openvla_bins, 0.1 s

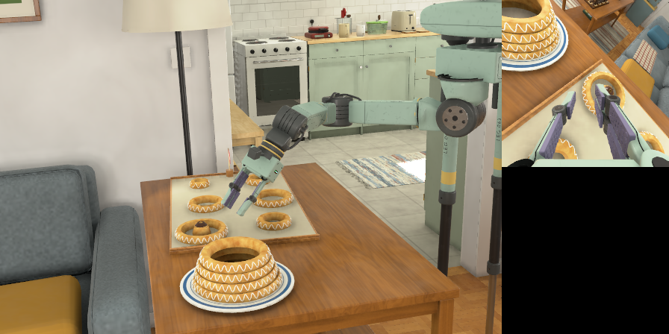R -36 93 1477, -55 83 -7, -76 -46 45, 33. Base. Camera 614, -5 -96 -29

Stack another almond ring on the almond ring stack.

125 131 129 128 128 128 69 128 128 128
